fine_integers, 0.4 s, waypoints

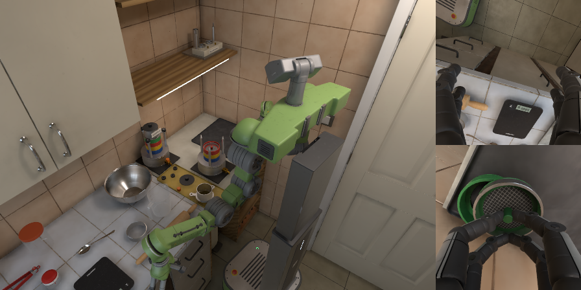R 488 -474 75, 20 -8 -98, 64 77 7, 7, tips 18 -12 146, 18 11 146, -18 5 144, -18 -5 144. L 78 638 183, 0 0 -100, -45 89 0, 126, tips 18 74 147, 18 -74 147, -18 -74 147, -18 74 147. Base. Camera -384 824 1221, 55 -55 -63, -71 -71 0
48780,-47353,7476,10053,27481,-90,740,1804,-1204,14551,1842,1136,14583,-1842,514,14356,-1842,-489,14367,7817,63752,18304,7330,-30518,11,12610,1842,7401,14657,1842,-7407,14654,-1842,-7407,14654,-1842,7408,14653,0,0,0

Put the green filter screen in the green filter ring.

47824,-49520,6691,10190,27404,1317,0,1803,594,13649,1842,-1564,13182,-1842,-1585,13156,-1842,1610,13166,7783,63692,18346,7332,-30526,2,12610,1842,7401,14657,1842,-7408,14653,-1842,-7408,14653,-1842,7409,14653,-2,-2,1
